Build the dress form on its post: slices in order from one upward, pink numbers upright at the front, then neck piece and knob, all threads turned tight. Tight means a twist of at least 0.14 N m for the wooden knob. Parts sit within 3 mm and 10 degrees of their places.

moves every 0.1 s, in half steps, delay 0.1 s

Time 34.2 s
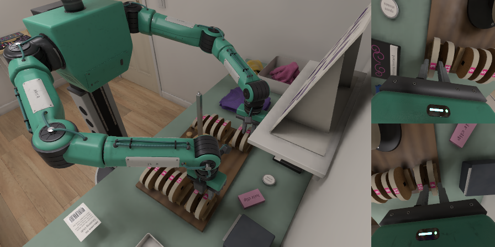C543 R509661338500600499582500442024e416592342 L559666410499600498418501557024e525597497

L498510501
hold
hold
L496498502500500500484
hold
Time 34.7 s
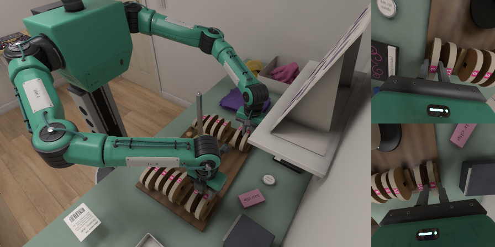C543 R509661338500600499582500442024e416592342 L559669410500600498418501557024e525598497

hold
hold
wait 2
L499480503
L499460503
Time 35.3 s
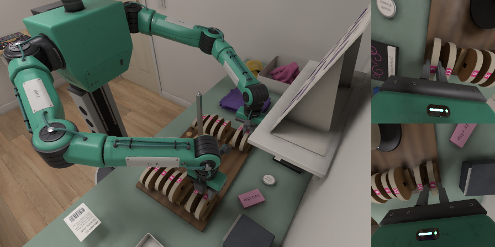C543 R509661338500600499582500442024e416592342 L559669410500600498418501557015e525598497

L498426501
L498400501499500498500
L493386503497500493500e514446516
L485392507491502486500e516448535
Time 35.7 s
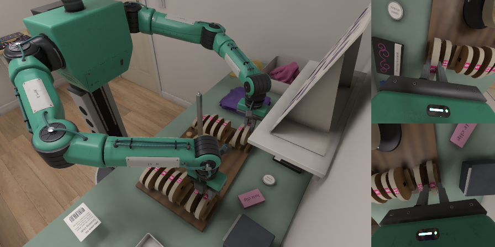C543 R509661338500600499582500442024e416592342 L559655410500600498418502557015e527592499

L480408509485502478500e515462552
L475426512480500472500e514472560
L470436512477500469500
L468442512477500469500
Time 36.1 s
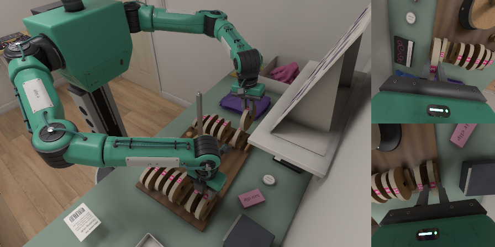C543 R509661338500600499582500442024e416592342 L555636411516598488420520557015e531582510

L469444510477500469500
L469442510476500467500
L470442512477500469500
L468442512479500468500
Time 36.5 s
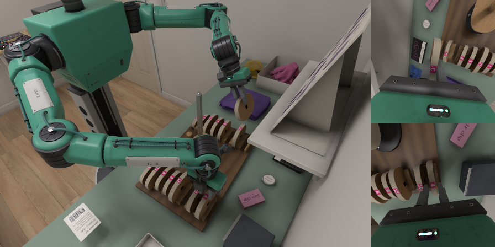C543 R509661338500600499582500442024e416592342 L548622414540586469430551550015e532578524

L468440512479500468500
L467440511478500466500
L468440512476500467500
L466440511477502469500e499490518
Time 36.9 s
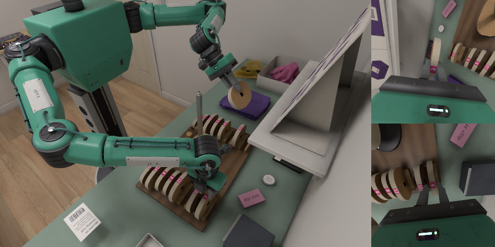C543 R509661338500600499582500442024e416592342 L542611416557571458442570541015e532577529

L466440513479500468500
L466438511479500468500
L462438509476500467500
L458440504476500467500
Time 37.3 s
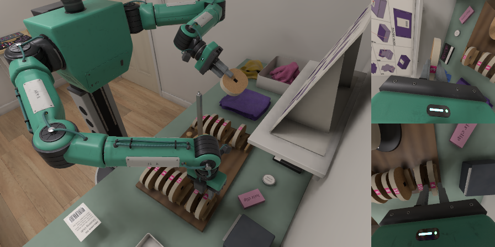C543 R509661338500600499582500442024e416592342 L534597419572545447464589526015e532575533

L448444493478500466500
L440452479479500468500
L430464457481500473500
Re505502506 L424480440485500478500e493506389
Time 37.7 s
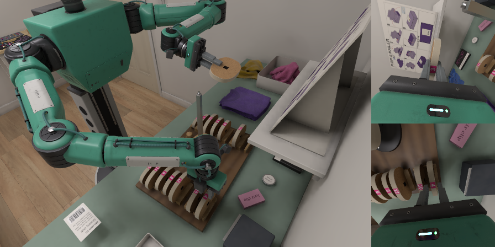C543 R509661338500600499582500442024e416592342 L525587417579521442484598513015e532576526

L424492430488500484500e483508378
L427500428490500487500e477514383
L438510438492500488500e475518402
L452518454494500492500e476516425
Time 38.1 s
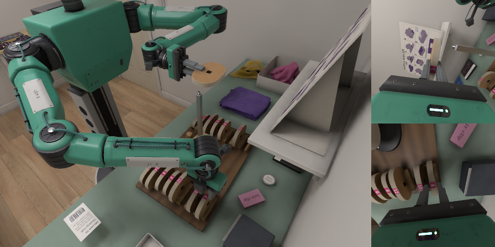C543 R509661338500600499582500442024e416593342 L510585403581505441496600503015e529578502

L471522476496502495500
L485522491
L496512500
hold
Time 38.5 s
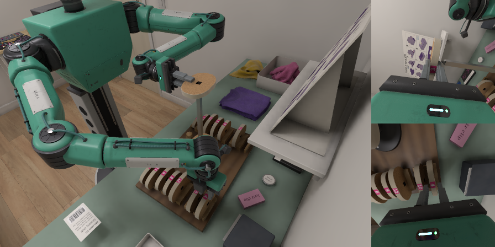C543 R509661338500600499582500442024e416593342 L503590396580500441500600500015e526581491

hold
hold
R497506503 L498508501
R497516503 L497522499
R497530503e511512510 L497530499
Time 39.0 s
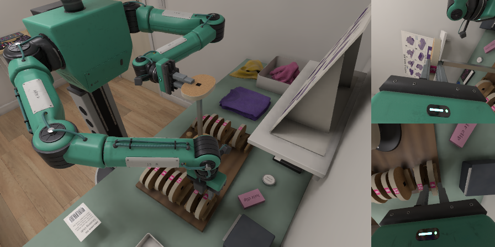C543 R509661338500600499582500442024e416593342 L503591396580500440500600500015e526582491

R498538501 L498536501
R498534501 L499554503
R499524503 L497576503500500500500e496540502
R499510503 L496590502e492546497
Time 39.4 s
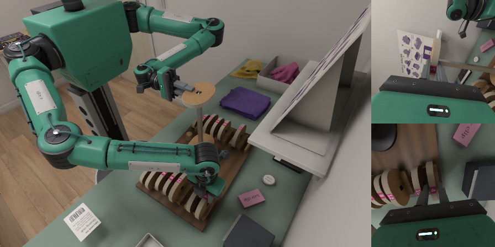C543 R508669338499600499582500442024e417596343 L503600395580500441500600500015e525587491

L496600502e488558499
L496608502e487560500
L496608502e484558499
L496608502e482560499
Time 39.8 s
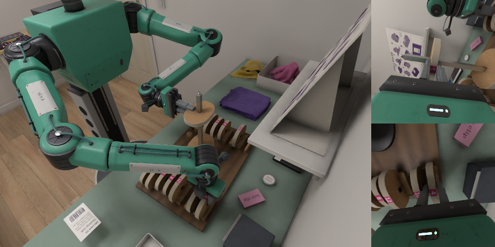C543 R508670338500600499582500442024e417597344 L503621395581500441500600500015e523598490

R498498501 L496606502e480558500
L496598502e479552498
L496590502e479548498
L496566502e484536499
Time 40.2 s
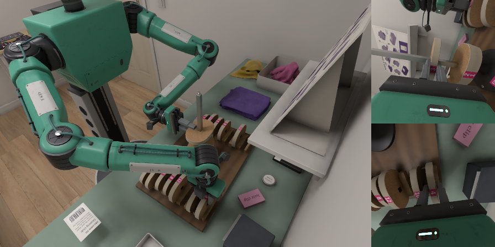C543 R508670338500600499582500442024e417597344 L503644395581500441500600500015e518610489

L496540502e488522499
L496518502
hold
hold
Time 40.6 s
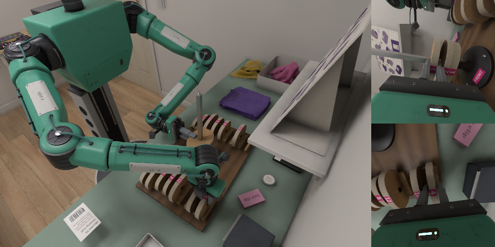C543 R508670338500600499582500442024e417597344 L503654395581500441500600500015e516616489

R498498501500502500484 L496496502500500500510
L496496502500500500506
hold
hold
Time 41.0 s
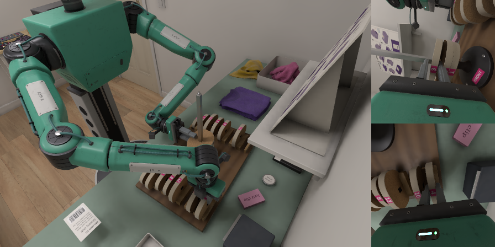C543 R508670338500600499581500441015e417597344 L503655395581500441500600500021e515616489

hold
hold
hold
R499480503 L486496513
R499458503 L473496523
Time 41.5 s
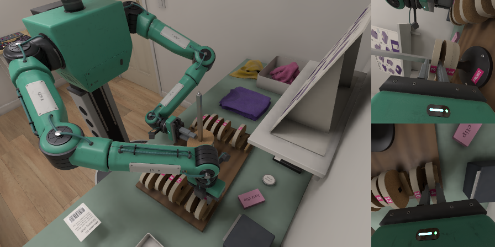C543 R508670338499600499581500441015e417597344 L502655395581500441500600500022e515616489

R499424503 L460494538502500504500
R497402503e497452488 L458490552506500508500e502526537
R494388507495500494500 L478482563512500516500e516514559
R491390513490498487500 L506476566518500525503e532484569
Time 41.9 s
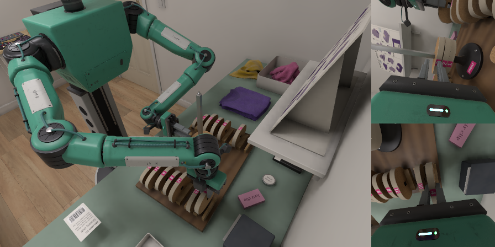C543 R508657338500600499581500441015e416590341 L495653402581504441497600502021e515619493

R486404517484500479500 L524474562522500529500
R480424524480500472500 L528478555523500531500
R479436525479500468500 L532484549523498531500
R479440525479500468500 L534486546521498532500e528454566
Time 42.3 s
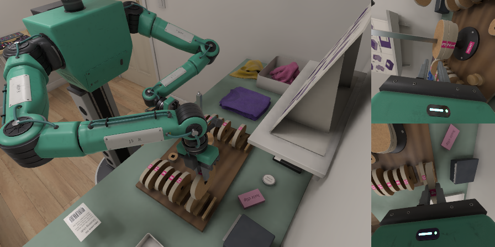C543 R506637341515598488580481443015e406580334 L499649415577529443477596517024e522614508

R479444525479500468500 L539490542521500532500
R481444526477500469500 L542492538521500532500
R479442527477500469500 L541494536521498532500
R479440527477498469500 L541494536523498531500
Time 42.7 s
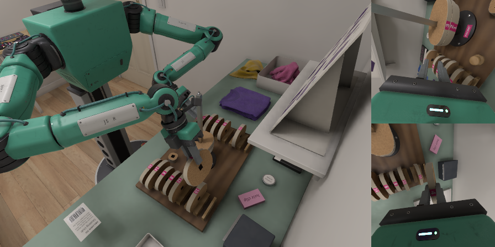C543 R502625346537589472572454448015e394577329 L507647424567554450456584532024e527605522

R479440525479498468500 L539496533523500531500
R479440525479500468500e473488490 L539496528521500532500
R477440526477500469500 L535502523521498532500
R477438526476500467500 L532504521523498531500
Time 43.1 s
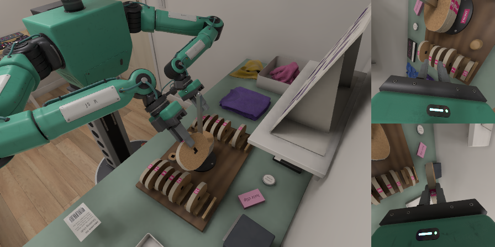C543 R498612352556572459558430458015e387574327 L515646430553576461438565544024e529596534

R477440526476500467500 L529508515521500532500
R478438528477500469500 L527508510521500532500
R479438532479500468500 L522512505521500532500
R482440537478500466500e507500501 L522514499523500531500
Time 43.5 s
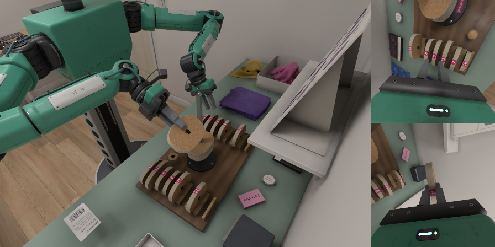C543 R493599357571548449540413472015e383573326 L522648434533591475425542552024e530591536

R489444549476500467500e530496508 L519518493523500531500
R500450562477500469500 L517524490523502531500e504498456
R516464578481500473500 L514534491520502528500
R530478590485500478500 L513540494515500522500
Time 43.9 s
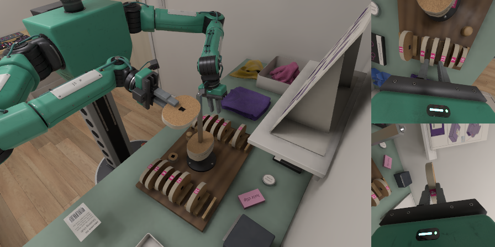C543 R491587369580518443515402490015e394573329 L527653432508599492419511557024e531590527

R540492596488500484500 L504544498509500514500
R544500592490500487500e608512558 L502532499
R537510580491500491500 L499516503
R527516563494500492500
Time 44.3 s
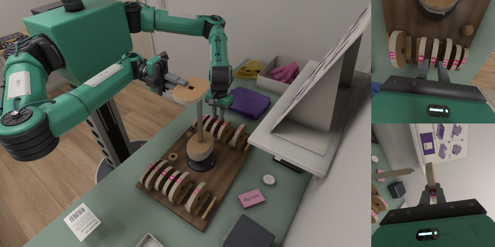C543 R499586386581506442505400497015e411576337 L529660431499600498418501558024e530594525

R515522537497500495500
R505522515498500496500 L497498499502500499500
R499514503
R497504499
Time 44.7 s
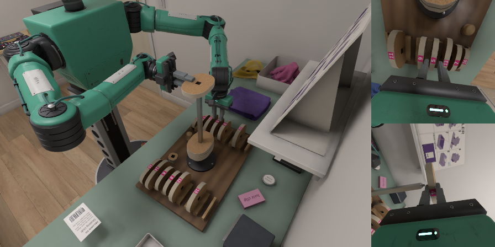C543 R504590395581500441500400500015e421580344 L529661431500600498418501558024e530594524

hold
hold
hold
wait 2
R497498497
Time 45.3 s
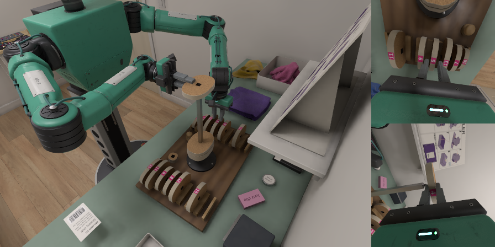C543 R504591395581500441500400500015e421580344 L529661431500600498418501558024e530594524

hold
R496498500
hold
hold
R499508503 L496506500
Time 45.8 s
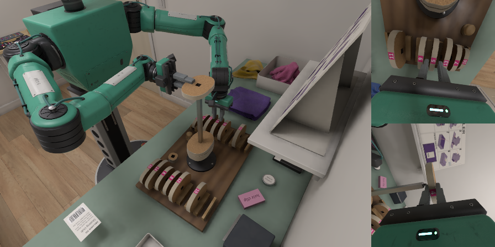C543 R503591395581500442500400500015e421580344 L529661431500600498418501558024e530594524

R499520503 L496518500
R499528503 L496532500
R496534502e502516504 L496540500
R496548502e502520504 L496534500
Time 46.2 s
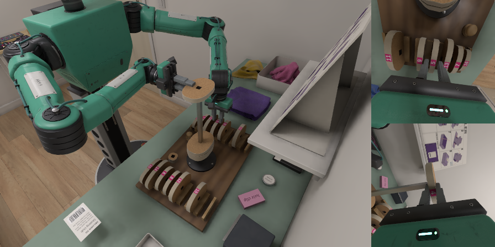C543 R504595395581500441500400500015e421582344 L529665431500600498418501558024e530596524

R498564501e499534503 L497522499
R498584501e499550507 L498510501
R496598500e498556510
R496602500e497560512
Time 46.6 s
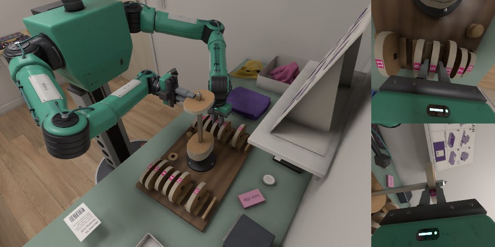C543 R504611395581500442500400500015e422592346 L528671431500600498418501558024e529598523

R496602502e497558512
R498602501e499554516
R498600501e497554517
R496594502e495552518
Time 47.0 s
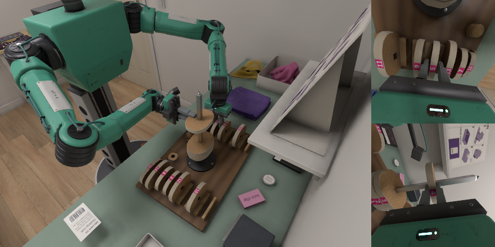C543 R504630395581500442500400501015e421601348 L528671431500600498418501558024e529598523

R496584502e497546517
R496560500e498532514
R496538500e497520508
R498516501
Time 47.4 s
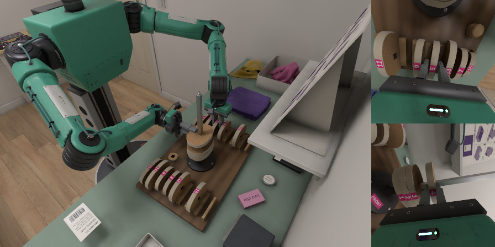C543 R504648395581499442500400501015e421611352 L528671431500600498418501558024e529598523

hold
hold
R496498502500500500510 L497498499500500500484
R496498502500500500506
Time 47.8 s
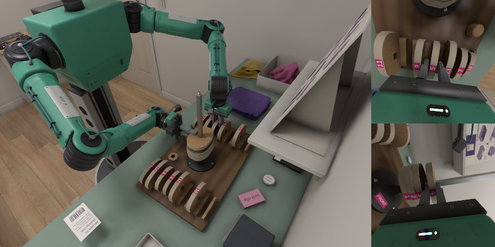C543 R504650395581500442500400501015e421612353 L528671431500600498418501558021e529598523

L498498501
hold
hold
hold
R484496509 L498482501
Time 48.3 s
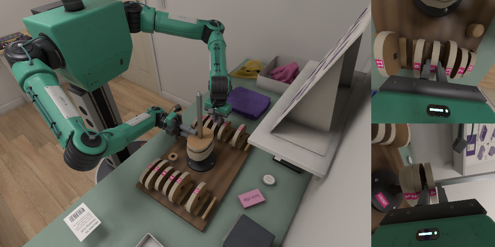C543 R504651395581500442501400501021e421612353 L529671431500600498418501558015e529598523

R469494519502500499500 L498460501
R447494524503500503500 L497426499
R434492519507500510500e464526484 L496402500499500498500
R432490496513500518500e445514466 L497390497495500494500e510448507
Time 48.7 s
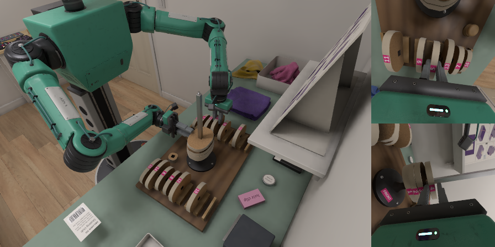C543 R498650399581502442502400499021e419614352 L529663431500600498418501558015e530595524

R437492469519500527503 L496388495490500487500
R449488455522500529500 L497404493485500478500
R454490453523500531500 L495424494480500472500
R463492453521500532500 L497436493479500468500
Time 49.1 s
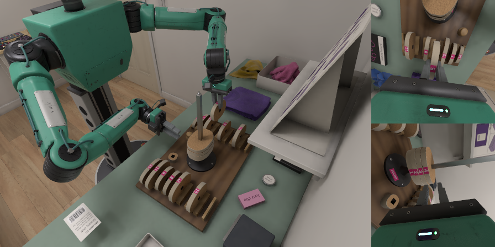C543 R485649394579524443519403486024e407613343 L528641430509599491419513557015e531585528

R469494452522500534500e444450455 L497440493476500467500
R473492451521500532500e446446459 L494442492476500467500
R477492449523500531500e443446462 L494442492477500469500
R477496449523500531500 L494442492479500468500
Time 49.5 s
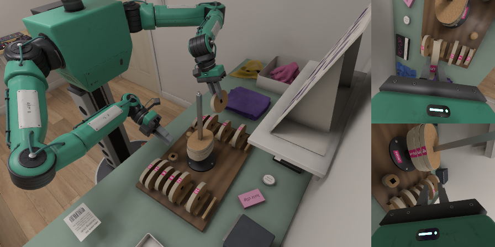C543 R479647384570551450542414471024e394603333 L527628428532591475425541553015e532580532

R479496450522502534500 L495440494479500468500
R479498455522502534500 L493440494478500466500
R482498460522500534500 L496438495476500467500e500484504
R483502464524500533500 L493438494476500467500
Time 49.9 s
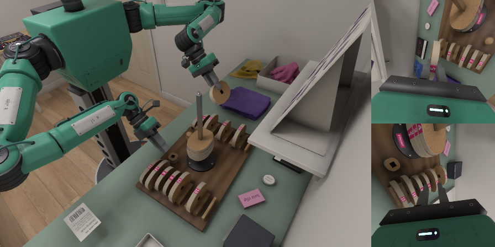C543 R474647373555573459560432458024e383594327 L526616427552576462438565544015e532578534

R487504471523500531500 L493438494477500469500
R487508477523500531500 L491438495479500468500
R490512483524500533500e504480498 L490438493479500468500
R492516488522500534500 L487438491478500466500
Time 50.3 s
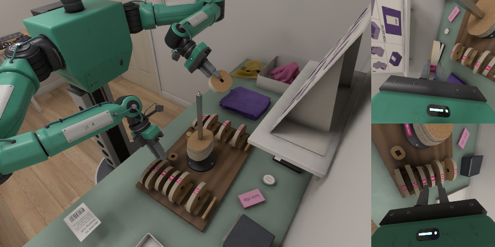C543 R472648367536590474573456448024e379588325 L525603426568555450456584532015e532575535

R495518494521500532500 L484440485476500467500
R495526498523500531500 L476444476476502467500
R496532500522502529500 L467450462477500469500
R498540501516502526500 L456462443481500473500
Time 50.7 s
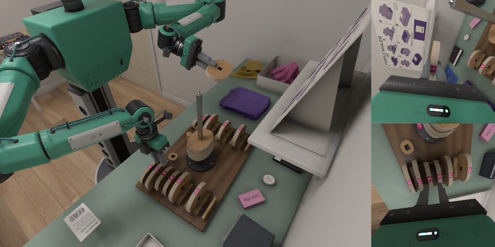C543 R471652365513599490580484443024e382587326 L522590422577528443477596517015e532574529

R498546501510500517500e520514506 L444476427485500476500e492504387
R498542501506500508500e517518508 L440490418487500482500e483504378
R496530502 L442498421490500487500e477508387
R497516503 L449508433493500490500
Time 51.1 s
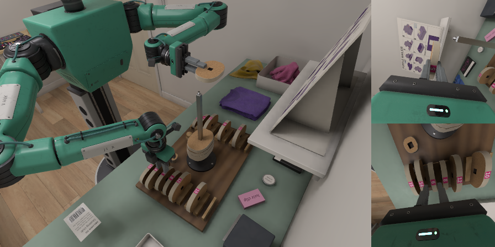C543 R470662364499600499581500441024e387591328 L510585405581506441495600504015e529575501

L460518450494500492500
L476522471
L490522487498502496500
L497514499499502498500
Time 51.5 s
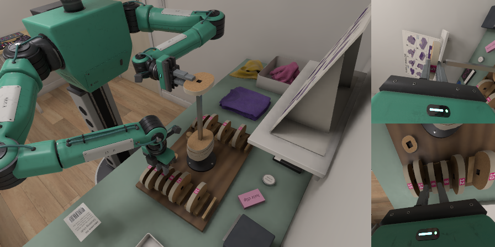C543 R470664364499600499581500441024e387592328 L503589396581501441500600501015e526579491

hold
hold
hold
hold
hold
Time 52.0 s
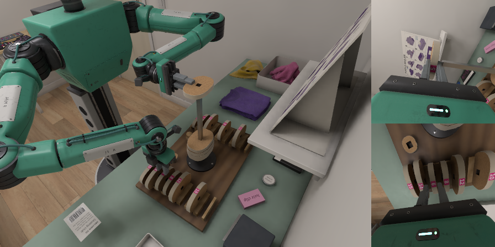C543 R470664364500600499581500441024e387592328 L503591395580500441500600500015e526580491

hold
R502498504 L500498504
hold
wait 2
R499506503 L499510503500498500500
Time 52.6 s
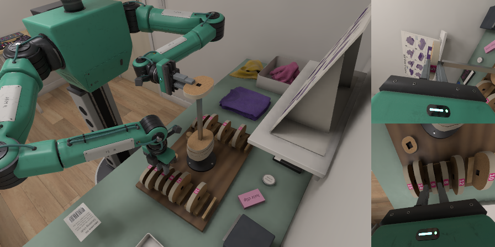C543 R471664365499600499581500441024e387592328 L503591395580500441500600500015e526580491

R502516504 L498522505
R502530504500498500500 L498532505
R502538504 L500540504e497520499
R501534502 L499562503e497528499
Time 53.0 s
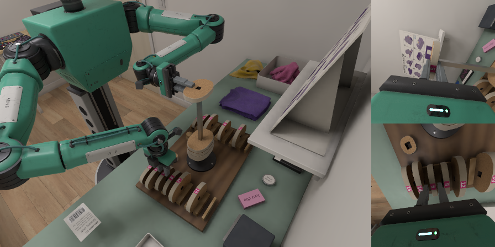C543 R471667365499600499581500442024e388594329 L503595395581500441500600500015e525583490

R499524503 L499584503e491546495
R499510503 L497600503e490558498
L499606503e488560499
L497610503e486562498
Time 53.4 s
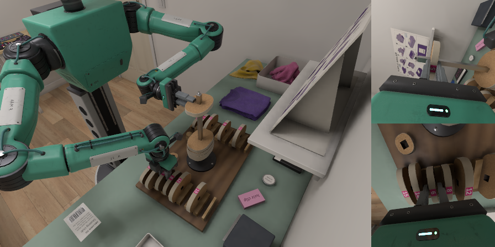C543 R471673365499600499582500442024e389596329 L503612395581500442500600500015e524591490

L497608503e483560497
L497604503e481558498
L497592503e481552498
L497568503e486538498
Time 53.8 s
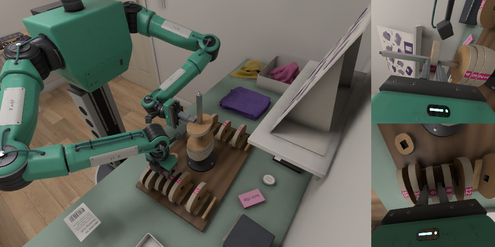C543 R471673365499600499582500442024e389596329 L503635395581500442500600500015e520604489

L497542503
L497518503
hold
hold
